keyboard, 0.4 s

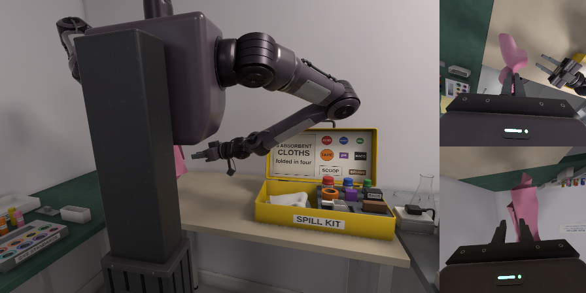R -110 248 954, -87 21 46, -47 0 -88, 28. L -222 100 959, 0 100 0, 100 0 -9, 4. Base. Camera 450, -1 22 98, 100 5 0

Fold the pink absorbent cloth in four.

R> a2 f3 s1 e1 z5 L> d1 r3 q12 x4
